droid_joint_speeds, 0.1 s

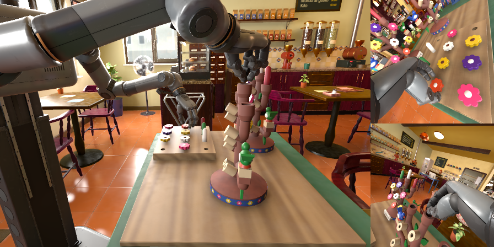R joints 71 18 -32 54 88 -51 -20, 744 97 324, 3 55 -83, 58 67 46, 0, tips 16 41 123, 24 52 125, 6 51 124, -13 41 61. L joints -18 36 16 119 54 -69 -23, 439 422 66, 2 1 -100, -93 38 -1, 45, tips 17 -16 123, 26 -78 124, 6 -77 125, -13 -40 67. Torso joints 712. Base. Camera 825 -409 369, -41 86 -31, 91 42 -2

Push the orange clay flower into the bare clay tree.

[-0.01, 0.01, 0.00, 0.02, -0.01, 0.00, 0.01, 1.00, 0.000, 0.000, 0.000, 0.000, 0.000, 0.000, 0.000, 0.000, 0.000, 0.000, 0.000, 0.000, -0.02, -0.01, 0.00, -0.02, 0.00, 0.03, -0.03, 0.60, 0.000, 0.000, 0.000, -0.001, 0.015, 0.000, 0.000, 0.016, 0.000, 0.000, 0.000, 0.000, 0.000, 0.000, 0.000, 0.00]
